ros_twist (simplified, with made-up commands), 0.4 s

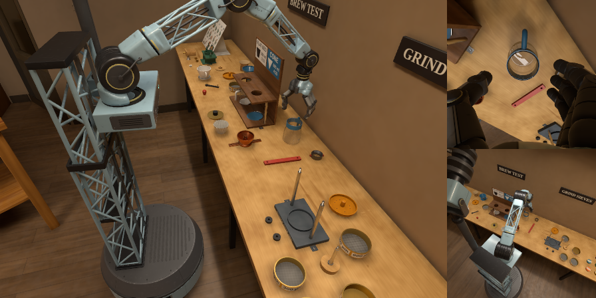R 856 212 995, 0 0 -100, 76 -66 -1, 108, tips 0 -66 176, 30 64 178, 0 65 178, -30 64 178. Base. Camera 315 -964 1738, 10 77 -63, 99 -13 0

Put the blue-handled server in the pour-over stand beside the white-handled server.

twist: {linear: {x: 0.002, y: -0.006, z: -0.061}, angular: {x: 0.00, y: 0.00, z: 0.00}}
gripper: {position: 0.108}
thumb: {thumb_x: 0.000, thumb_y: 0.000, thumb_z: 0.000}
index: {index_x: 0.000, index_y: 0.000, index_z: 0.000}
middle: {middle_x: 0.000, middle_y: 0.000, middle_z: 0.000}
ring: {ring_x: 0.000, ring_y: 0.000, ring_z: 0.000}
cmd_vel: {linear: {x: 0.000, y: 0.000}, angular: {z: 0.000}}
